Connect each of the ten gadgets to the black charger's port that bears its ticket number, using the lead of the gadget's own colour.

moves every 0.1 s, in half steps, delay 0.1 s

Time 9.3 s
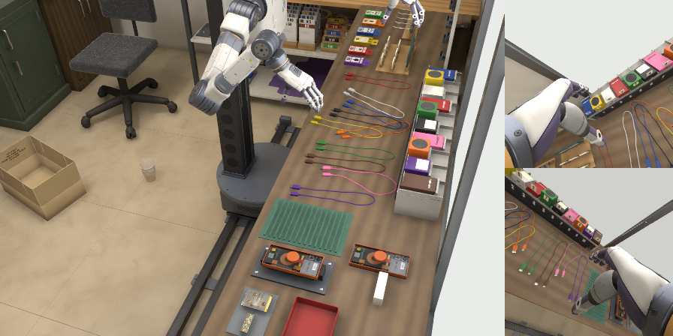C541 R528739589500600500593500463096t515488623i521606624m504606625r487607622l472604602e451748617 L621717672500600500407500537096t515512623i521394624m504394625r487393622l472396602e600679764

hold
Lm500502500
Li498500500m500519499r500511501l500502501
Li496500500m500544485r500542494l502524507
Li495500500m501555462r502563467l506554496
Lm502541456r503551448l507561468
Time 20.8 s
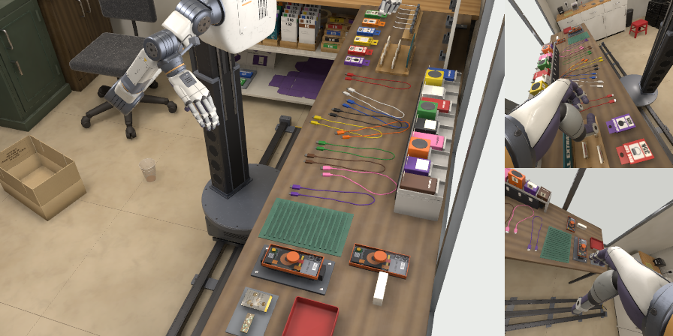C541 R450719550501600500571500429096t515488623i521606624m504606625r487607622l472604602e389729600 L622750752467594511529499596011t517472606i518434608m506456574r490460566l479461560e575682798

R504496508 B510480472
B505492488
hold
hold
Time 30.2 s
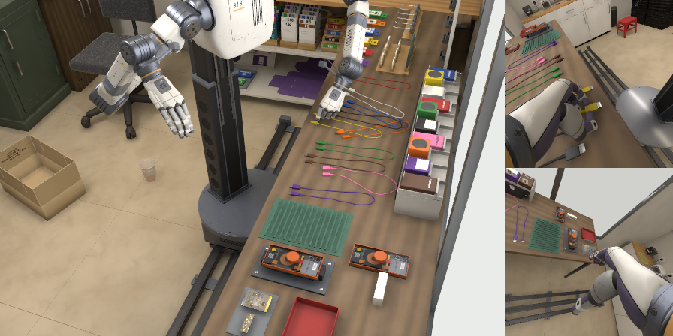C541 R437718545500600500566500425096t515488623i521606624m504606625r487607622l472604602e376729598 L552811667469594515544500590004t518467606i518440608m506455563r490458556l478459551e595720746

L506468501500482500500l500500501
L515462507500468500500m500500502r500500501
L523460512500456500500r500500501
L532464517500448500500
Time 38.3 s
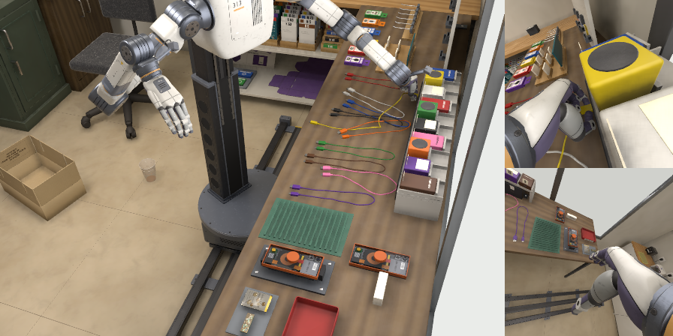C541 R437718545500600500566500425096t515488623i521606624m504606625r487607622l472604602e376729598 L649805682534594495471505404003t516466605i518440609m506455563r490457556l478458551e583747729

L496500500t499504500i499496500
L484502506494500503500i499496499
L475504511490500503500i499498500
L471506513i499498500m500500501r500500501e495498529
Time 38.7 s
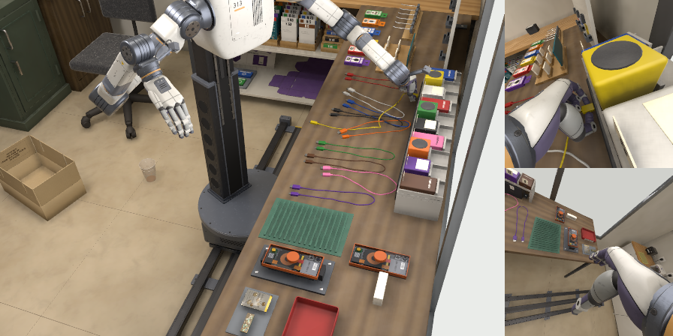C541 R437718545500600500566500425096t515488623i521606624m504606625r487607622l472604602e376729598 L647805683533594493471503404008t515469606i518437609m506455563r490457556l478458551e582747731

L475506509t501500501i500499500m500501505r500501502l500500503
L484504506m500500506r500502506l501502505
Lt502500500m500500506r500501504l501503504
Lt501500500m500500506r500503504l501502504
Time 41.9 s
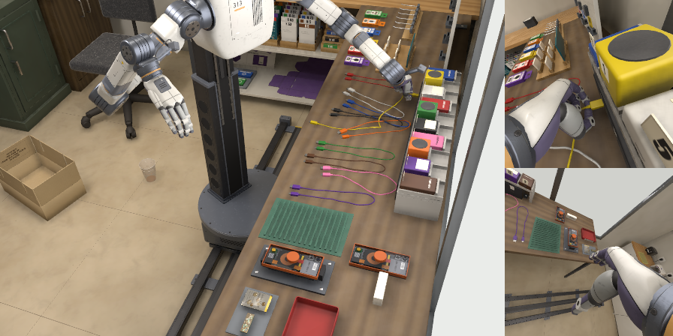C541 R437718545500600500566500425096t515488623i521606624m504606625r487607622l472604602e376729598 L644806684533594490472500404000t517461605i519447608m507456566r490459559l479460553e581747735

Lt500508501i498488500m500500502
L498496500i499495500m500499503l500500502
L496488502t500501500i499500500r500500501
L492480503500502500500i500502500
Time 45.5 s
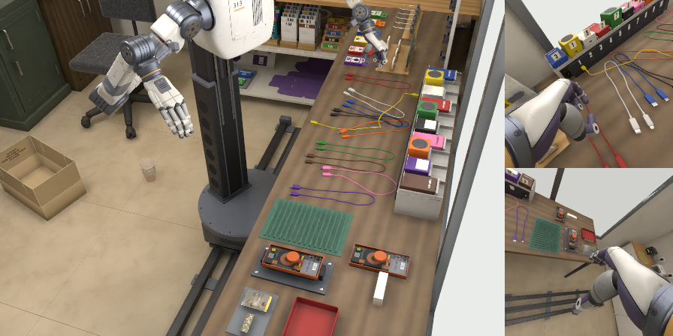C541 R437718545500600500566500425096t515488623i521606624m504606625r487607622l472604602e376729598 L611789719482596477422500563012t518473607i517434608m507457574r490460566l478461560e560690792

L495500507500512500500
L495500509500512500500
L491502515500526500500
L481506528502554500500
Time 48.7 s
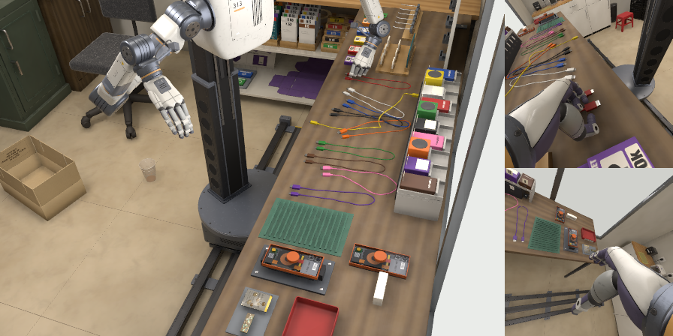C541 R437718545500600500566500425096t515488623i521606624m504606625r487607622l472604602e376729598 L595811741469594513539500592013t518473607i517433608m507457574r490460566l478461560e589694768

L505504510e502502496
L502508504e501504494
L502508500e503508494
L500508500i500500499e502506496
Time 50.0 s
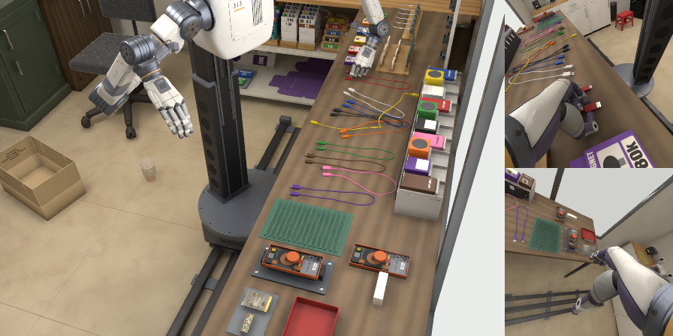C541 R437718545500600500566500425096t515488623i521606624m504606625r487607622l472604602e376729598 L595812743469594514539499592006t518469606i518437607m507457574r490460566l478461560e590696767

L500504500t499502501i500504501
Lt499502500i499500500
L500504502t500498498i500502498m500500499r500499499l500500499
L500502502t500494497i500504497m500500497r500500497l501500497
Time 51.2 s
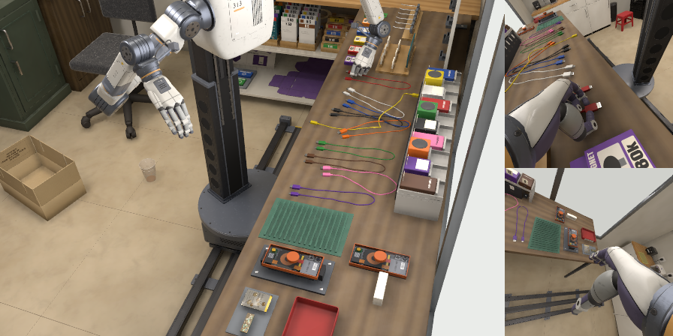C541 R437718545500600500566500425096t515488623i521606624m504606625r487607622l472604602e376729598 L595812743469594514539500592004t518467606i518440607m507457566r491460559l479460553e590696767

hold
hold
L500498500m500499499r500499499l500499499
L500494500
L498486500t500495498i501506497m500499499r500499499
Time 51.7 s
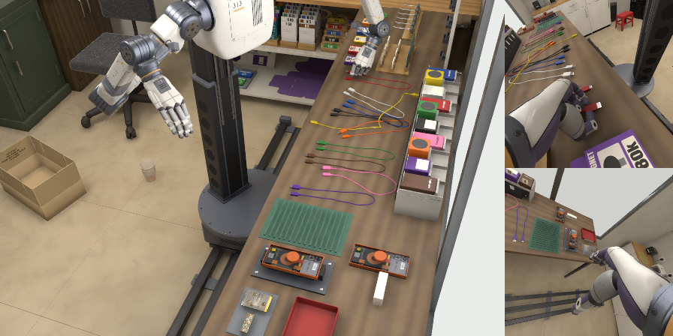C541 R437718545500600500566500425096t515488623i521606624m504606625r487607622l472604602e376729598 L595812743469594514539500592004t518467606i518440608m507456564r490459557l479459552e590696767

L500476500t500498499i501504498m500499499r500499499
L500468498500492500500i501503498m500499500
L502466496500482500500m500500501r500499500l500500501
L505462487498466500500r500500501e469472535
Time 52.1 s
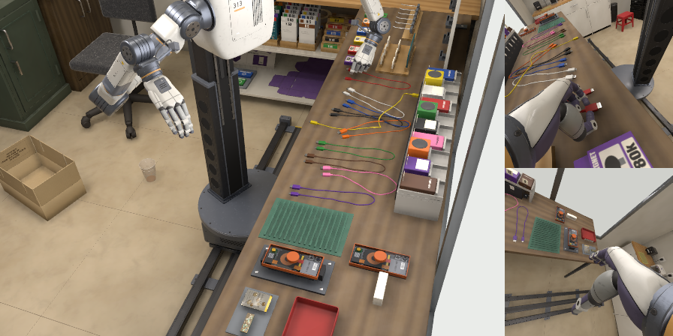C541 R437718545500600500566500425096t515488623i521606624m504606625r487607622l472604602e376729598 L595808743469594513538499593004t518467606i518440608m507455563r490458556l478458551e587693771

Re500498502 L508458479498452500500m500501502e463466536
L514458464500434500500
L517464454500420500500
L520470444498414500500
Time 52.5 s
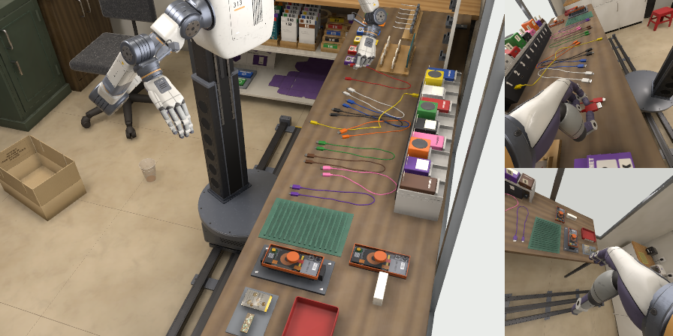C541 R437718545500600500566500425096t515488623i521606624m504606625r487607622l472604602e376729598 L597800738466594502505500600004t518467606i519440608m507456565r490458557l478458552e579687779

L520478442498412500500i500504498
L522486439500414498500t500497498i500505498m500499499
L522492437500414498500t500496498m500499498r500499499l500500499
L522496437500416498500t500495498i501506497
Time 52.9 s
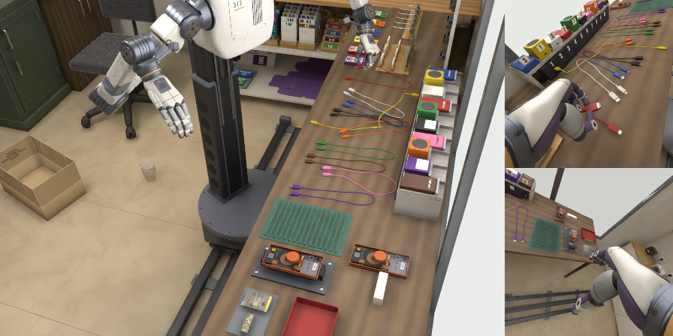C541 R437718545500600500566500425096t515488623i521606624m504606625r487607622l472604602e376728598 L602795725472594482446500584004t518467606i518440608m507456565r490458557l478458552e571683785

L520500440500420500500t500494497i501507496e447566532
L517502448500434500500e462570520
L518502458500446498500t501493497i502509496e492552501
L515504466502454498500e532516481
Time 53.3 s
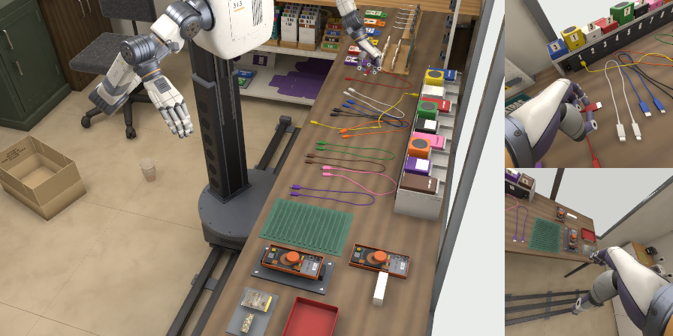C541 R437718545500600500566500425096t515488623i521606624m504606625r487607622l472604602e376729598 L606794713486594469410500543004t518467606i518440608m507455563r490457556l478458551e562694791

L516504464502454498500e572492456
L521504452500442500500e616480418
L528506439500426498500t500493497i501507496r499500499e646484371
L531510428500416498500t500492497i501508496e641504341
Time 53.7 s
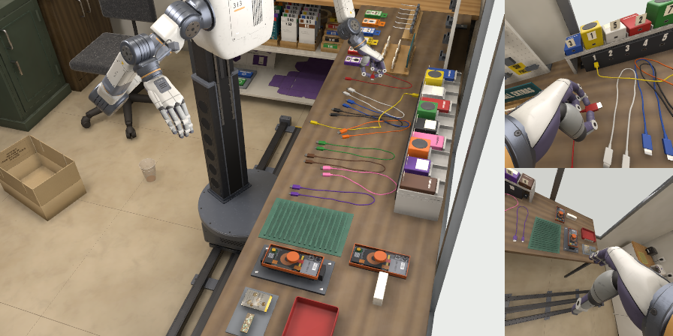C541 R437718545500600500566500425096t515488623i521606624m504606625r487607622l472604602e376729597 L610795705498594467400501508004t518467606i519440608m507455563r490457556l478458551e575694782

L535514426502414498500e614530336
L533520426502414500500e578554355
L533520428500416500500e547570373
L535520434500422502500e525574393
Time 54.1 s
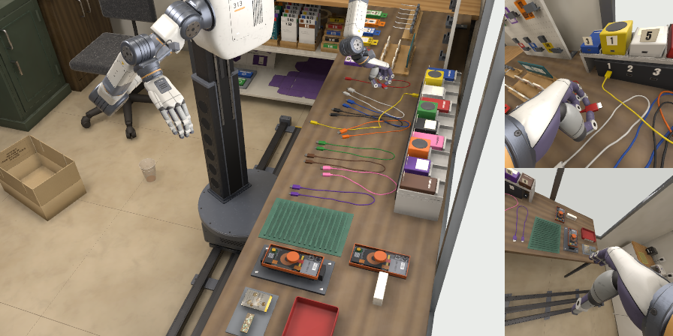C541 R438718545500600500566500425096t515488623i521606624m504606625r487607622l472604602e376729598 L618797690519594471413502451004t518467606i519440608m507455563r489457556l478458551e599699751

L536522440500428502500e507580413
L539522446502436500500e493586430
L538522456502446500500e484584441
L535518468500458500500e485562451
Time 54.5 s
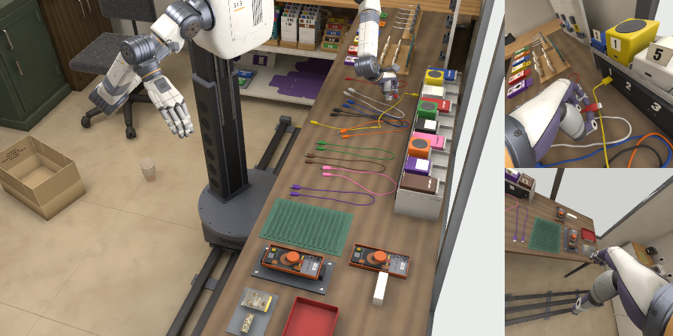C541 R437718545500600500566500425096t515488623i521606624m504606625r487607622l472604602e376729598 L626801677530594484449502414004t518467606i519440608m507455563r489457556l478458551e601715732

L530514479500470500500e490538463
L521510488500484500500t501494497i501507496
Lt500496498i500505497
Lt500497499i500504498r500500501
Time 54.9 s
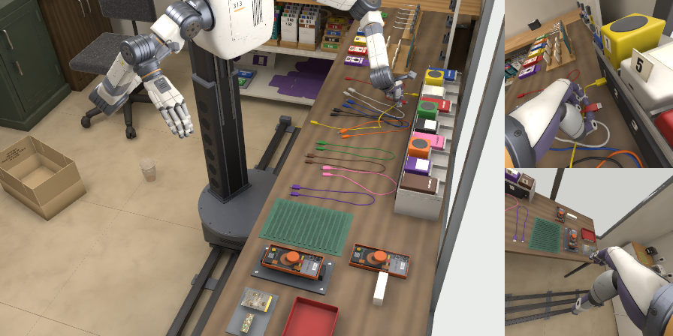C541 R437718545500600500566500425096t515488623i521606624m504606625r487607622l472604602e376729597 L632805673532594492471502404004t518467606i519440608m507455563r489457556l478458551e599725724

L500498500498500498500m500500501l501500501
hold
L500500500500500500500m500501502r500500501
hold
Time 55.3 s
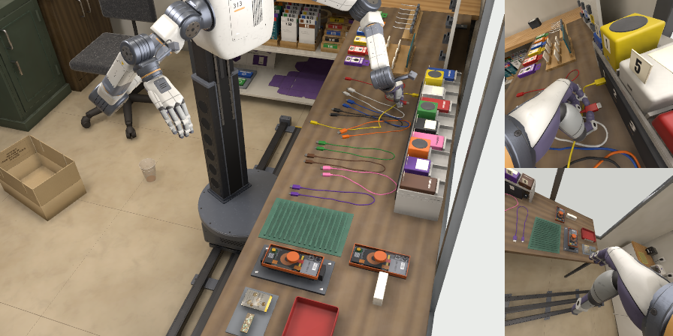C541 R437718545500600500566500425096t515488623i521606624m504606625r487607622l472604602e376729597 L633805673533594492471502404004t518467606i518440608m507455564r490457557l478458552e599724724

L502500500t500496498i501505497
L510498497502500498500m500500499
L519498492i501506497m500499498r500500499
L525498489502498498500l500500499
L525498489502498498500
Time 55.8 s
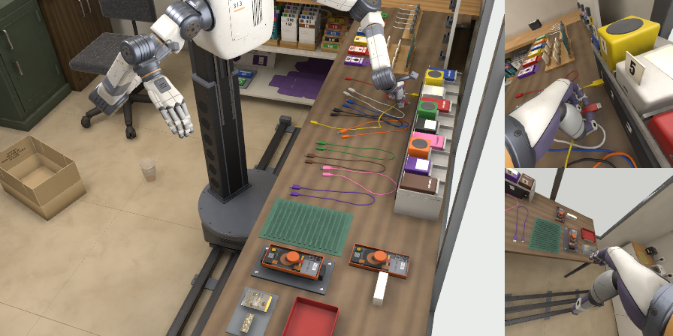C541 R437718545500600500566500425096t515488623i521606624m504606625r487607622l472604602e376729597 L635805672534594493471503404004t518467606i518440608m507456564r490457557l478458552e599725723

L521500492
L518500494
L512500495
L508500497
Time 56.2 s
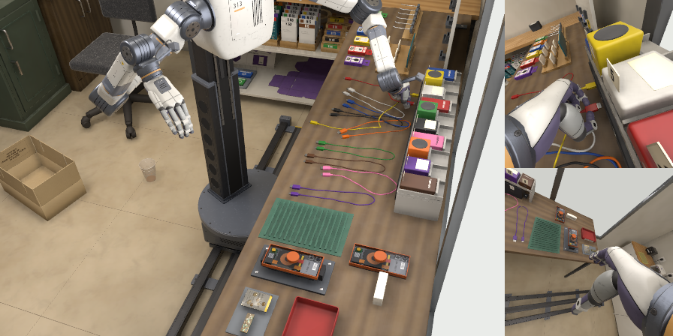C541 R437718545500600500566500425096t515488623i521606624m504606625r487607622l472604602e376729597 L639805670535594494472504404004t518467606i518440608m507455563r490457557l478458551e599725720

L506500497
L508500497
hold
Lt501495498r500499499
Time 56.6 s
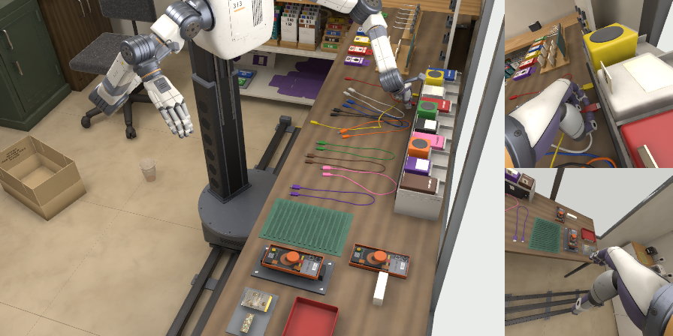C541 R437718545500600500566500425096t515488623i521606624m504606625r487607622l472604602e376729597 L641805670535594494472504404004t517467606i518440608m507455563r490457557l478458551e599725719

Lt501494497i501507496
Lt502493497i502508496
Lt502492496i502509495
Lt502490496i502510494
Lt502485492i503516490
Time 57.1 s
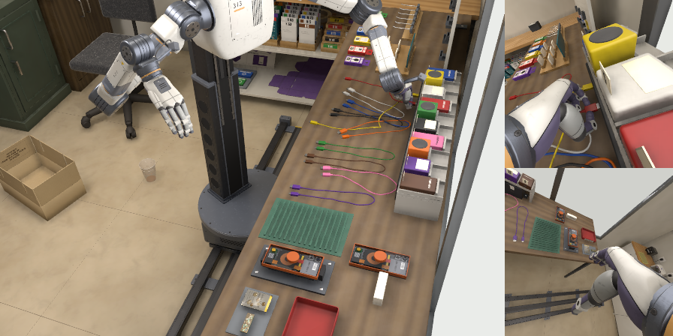C541 R437718545500600500566500425096t515488623i521606624m504606625r487607622l472604602e376729597 L641805670535594494472504404004t518467606i519440608m507455563r490457556l478458551e599725719

L502500500502498502500t503480489i504520487
L502500500t503479488
L504500500500498504500i505521486
hold
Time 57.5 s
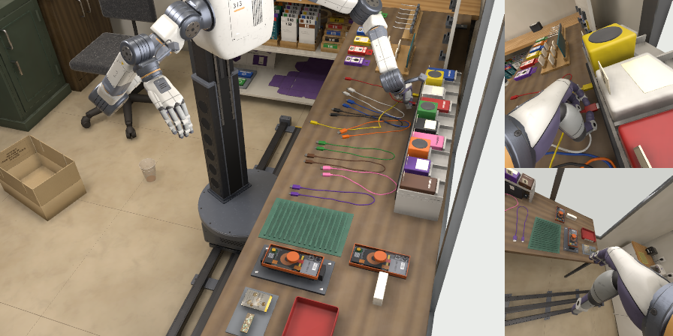C541 R437718545500600500566500425096t515488623i521606624m504606625r487607622l472604602e376729597 L641805670534594495473505404004t518467606i518440608m507455563r490457556l478458551e599725718

L506500497
L506500497502498500500
L510500497
L512500497500498500500
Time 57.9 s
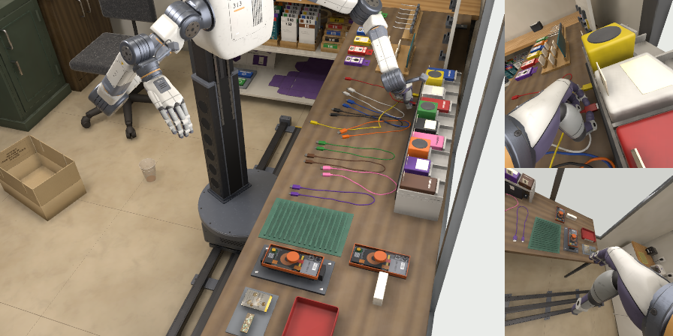C541 R437718545500600500566500425096t515488623i521606624m504606625r487607622l472604602e376729597 L641804670533594495474504404004t517467606i518440608m507455563r490457556l478458551e599725718

L512498495
L512498495500498500500
L512500495500498500500
L512500495500498500500
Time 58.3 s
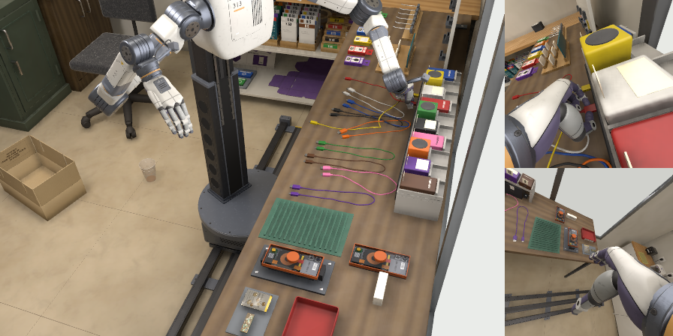C541 R437718545500600500566500425096t515488623i521606624m504606625r487607622l472604602e376729597 L642804669533594496475505403004t516467606i518440609m507455563r490457556l478458551e599725717

L513500493500498500500
L515500492500498500500
L515498492
L515498492498498498500
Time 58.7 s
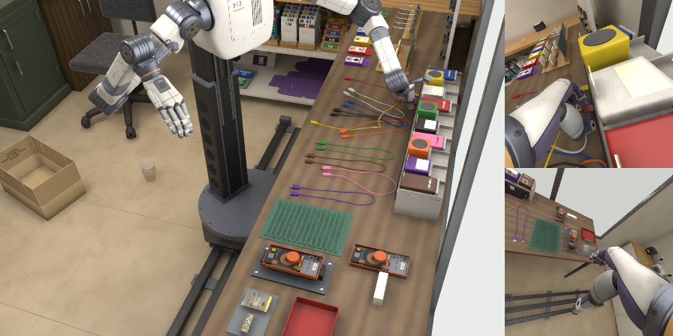C541 R437718545500600500566500425096t515488623i521606624m504606625r487607622l472604602e376729597 L643804669533594497476505403004t515466606i518440609m507455563r490457556l478458551e599726715

hold
hold
L514498495500500500500
Lt508479488m500500499
L512498495t507484492i504517489
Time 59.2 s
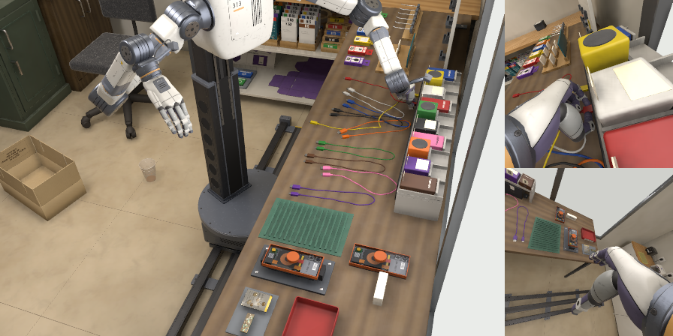C541 R437718545500600500566500425096t515488623i521606624m504606625r487607622l472604602e376729597 L643804669533594497477504403004t514466606i518440609m507455563r490457556l478458551e599726715

L506498497t502494498i501506497m499500500
L500498498t500501500i500499500m500500501
L498500498t500504501i500497500
Lt499506501i499495500
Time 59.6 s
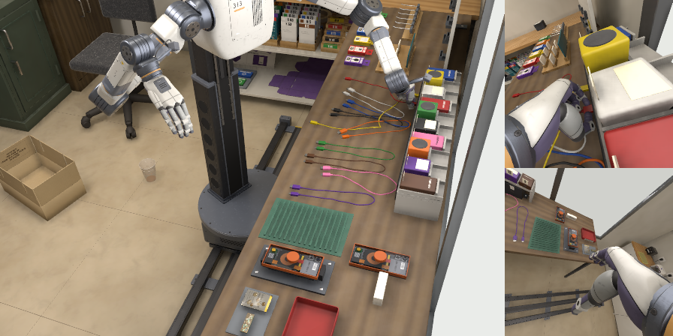C541 R437718545500600500566500425096t515488623i521606624m504606625r487607622l472604602e376729597 L643804669533594496477504403005t514467606i518439609m506455563r490457556l478458551e599726716

L500498500t501507500i499494499m500501505r500502503l501501504
L498496500t503503500m500502507r500501503l500501503
L496488502i500498499m500502508r500502506l501502506
L492480505500502500500i500501500m500500506r500501503l500501503
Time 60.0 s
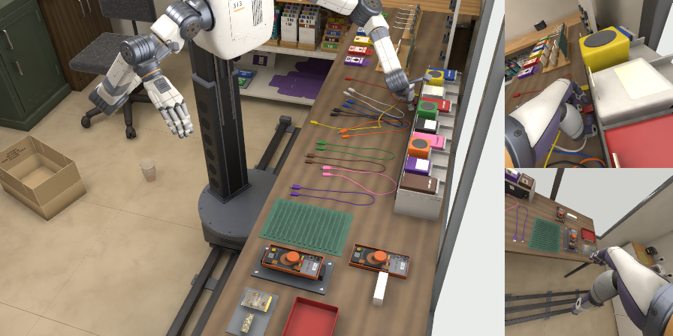C541 R437718545500600500566500425096t515488623i521606624m504606625r487607622l472604602e376729597 L643804668533594496477504403013t515473607i517433608m507457569r490458559l478459554e599726716

L487474507500508500500i500501500r500500502l500500503
L479474510500518500500t501500500r500500502l500500502
L470472517500534500500e508468556
L462472524500548500500m500500501r500500502e507460572
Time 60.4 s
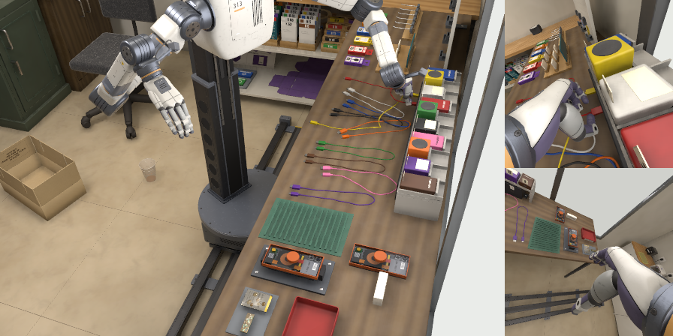C541 R437718545500600500566500425096t515488623i521606624m504606625r487607622l472604602e376729597 L639798670533594493468504405013t517473607i517433608m507456573r490459563l478460558e600723721

L455470531500564502500r500500502l501500501e502450594
L451472535498578502500r500500502e491446611
L452474537498584502500l501500501e482438616
L452478537498586502500r500501501e473434611
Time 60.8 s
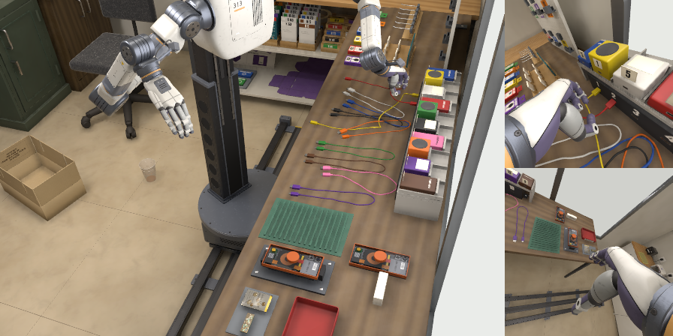C541 R437718545500600500566500425096t515488623i521606624m504606625r487607622l472604602e376729598 L630792676525594478428504431013t517473607i517433608m507456574r490459565l479461559e600713739

L455482535498588502500r500501501
L459486534498590502500
L463490534498588502500
L465492534498590502500
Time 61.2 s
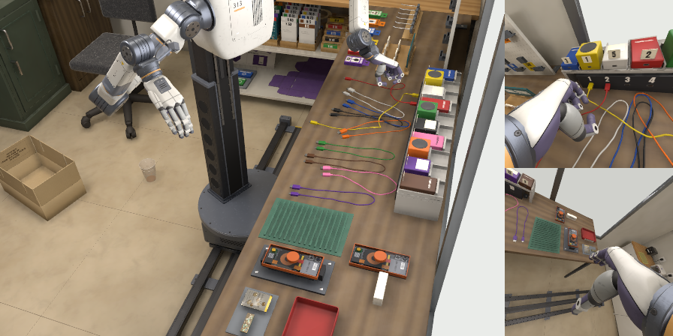C541 R437718545500600500566500425096t515488623i521606624m504606625r487607622l472604602e376729598 L620789683507594468401502487013t517473607i517433608m507456574r490460566l479461559e593700761

L465496532498590502500
L469496529498586502500
L476498523500568500500
L487500515500548500500
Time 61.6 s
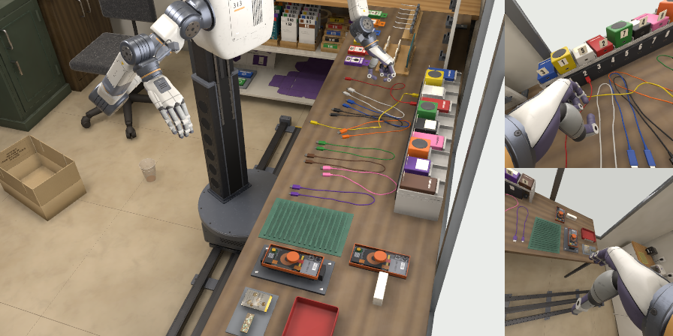C541 R437718545500600500566500425096t515488623i521606624m504606625r487607622l472604602e376729598 L612788689486594470412502547013t517473607i517433608m507456574r490460566l479461559e585688773

L491504511500536502500
L491502511498532502500
L489500509498532502500
L491500509500532500500
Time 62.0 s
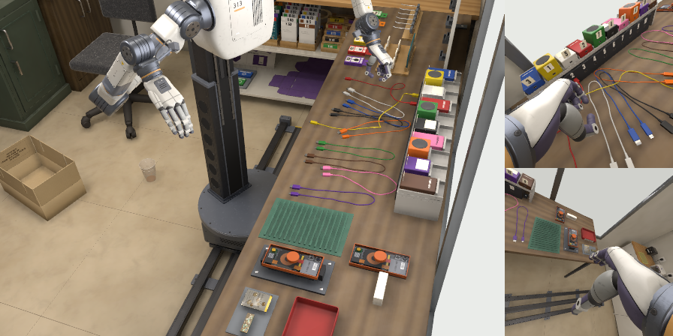C541 R437718545500600500566500425096t515488623i521606624m504606625r487607622l472604602e376729598 L609788692478594475427501568013t517473607i517433608m507456574r490460566l479461559e583685775

L489504509500534500500
L489504509500534500500
L489504509500534502500
L487502509500534502500
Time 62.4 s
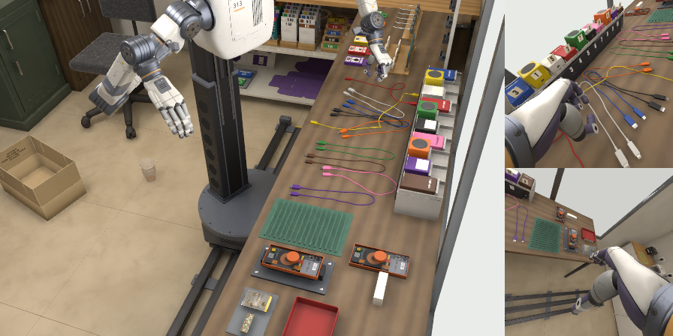C541 R437718545500600500566500425096t515488623i521606624m504606625r487607622l472604602e376729598 L607788694472594481446501584013t517473607i517433608m507456574r490460566l479461559e585682772

L483504512500544500500
L478508516500564500500
L472514521500582502500
L470520525502588502500
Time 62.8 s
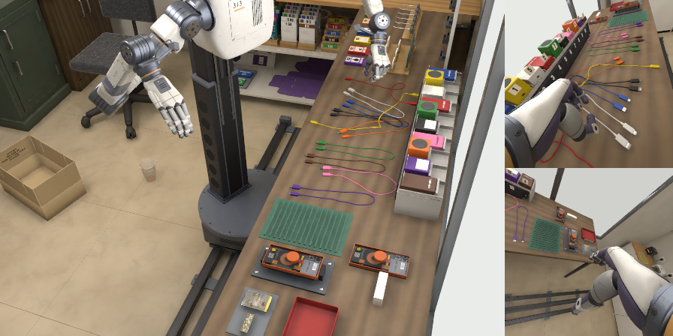C541 R437718545500600500566500425096t515488623i521606624m504606625r487607622l472604602e376729598 L602790697467594493482501598013t517473607i517433608m507456574r490460566l479461559e587684770

L470526523502590502500
L472530521500588500500
L476532517500578500500
L481534512502566500500
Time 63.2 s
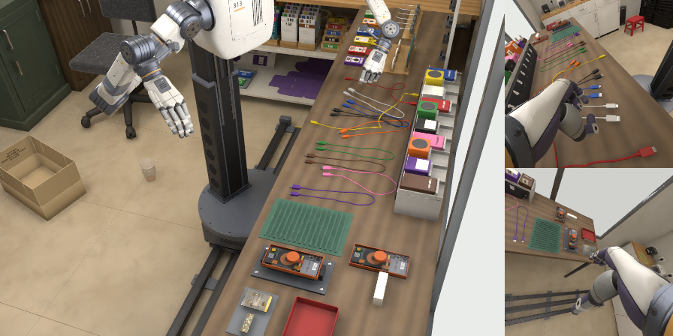C541 R437718545500600500566500425096t515488623i521606624m504606625r487607622l472604602e376729598 L596795703469594514543501590013t517473607i517433608m507456574r490460566l479461559e589698768

L487534507502552500500
L492530503502534502500
L496522500500520502500
L498510498500508500500
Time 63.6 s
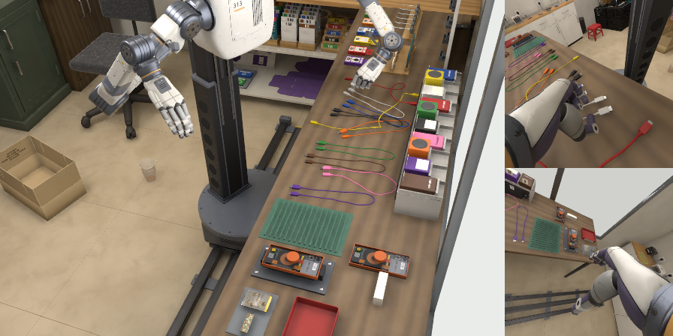C541 R437718545500600500566500425096t515488623i521606624m504606625r487607622l472604602e376729598 L594802704475594525570500571013t517473607i517433608m507456574r490460566l479461560e590711763

hold
hold
hold
L489514511
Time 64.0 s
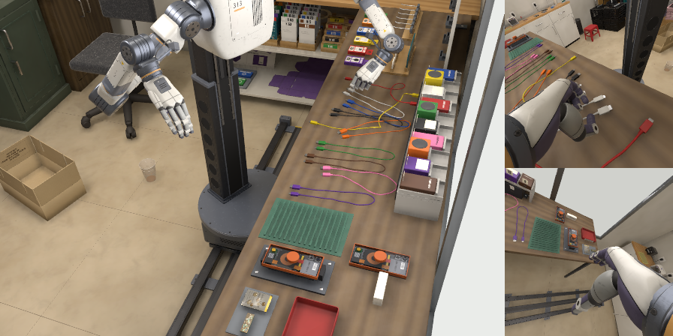C541 R437718545500600500566500425096t515488623i521606624m504606625r487607622l472604602e376729598 L594803704476594525571500570013t517473607i517433608m507456574r490460566l479461559e590712762

L478528520500502500500
L476532521
L484528516500500500500
L491522509
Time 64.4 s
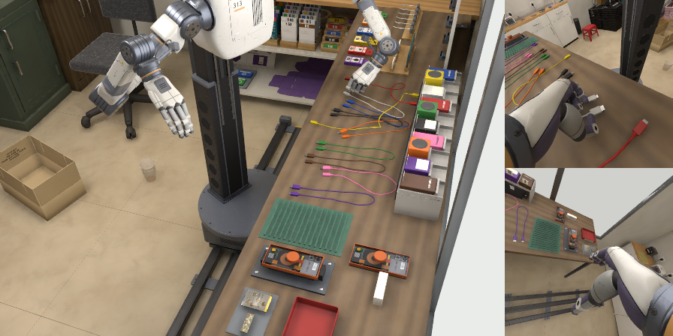C541 R437718545500600500566500425096t515488623i521606624m504606625r487607622l472604602e376729598 L590808708476594525572500569013t517473607i517433608m507456574r490460566l479461560e589713763

L496518504
L500512502
L502506502
L504504504
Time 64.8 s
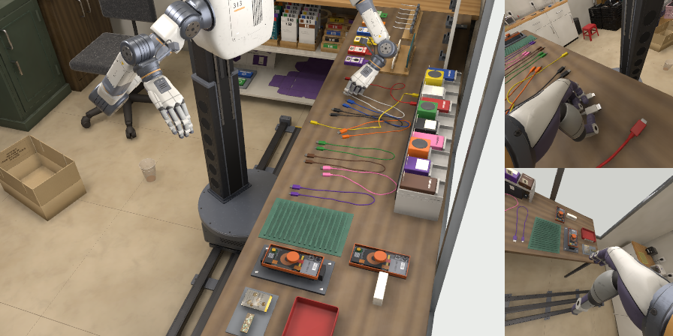C541 R437718545500600500566500425096t515488623i521606624m504606625r487607622l472604602e376729598 L590811709476594525572500570012t517473607i517434607m507456574r490460566l479461559e588714762

L507504507
L509504509
L511502511
L511502511
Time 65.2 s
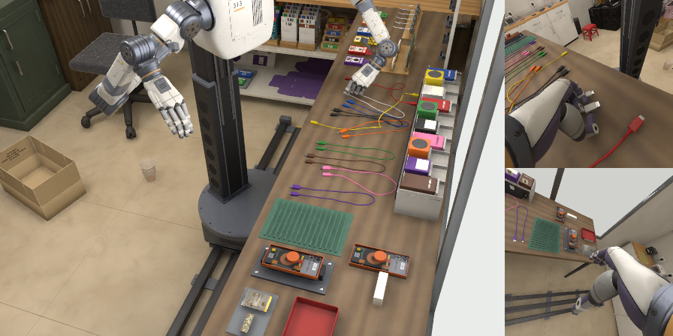C541 R437718545500600500566500425096t515488623i521606624m504606625r487607622l472604602e376729598 L591811710476594525572500570013t517473607i517433608m507456574r490460566l479461560e588714763

L509502509
L507506505
L504508504i500501500
L502510502
